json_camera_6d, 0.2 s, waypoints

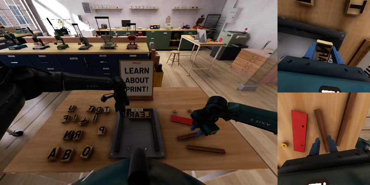R 304 211 497, 0 77 64, 21 63 -75, 27. L -96 122 569, 0 77 64, 0 -64 77, 48. Base. Head 0 40. Camera 534, 0 -77 -64
{"right": {"position": [0.304, 0.211, 0.497], "rotation": [0.977, -0.139, 0.162, 0.214, 0.627, -0.749], "gripper": 0.027}, "left": {"position": [-0.096, 0.122, 0.569], "rotation": [-1.000, 0.001, -0.003, -0.003, -0.640, 0.768], "gripper": 0.048}, "base": [0.000, 0.000, 0.000], "head": [0.000, 0.700]}

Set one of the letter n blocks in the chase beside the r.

{"right": {"position": [0.304, 0.211, 0.496], "rotation": [0.977, -0.139, 0.163, 0.214, 0.627, -0.749], "gripper": 0.027}, "left": {"position": [-0.089, 0.129, 0.573], "rotation": [-1.000, 0.009, -0.006, -0.011, -0.640, 0.769], "gripper": 0.042}, "base": [0.000, 0.000, 0.000], "head": [0.000, 0.700]}
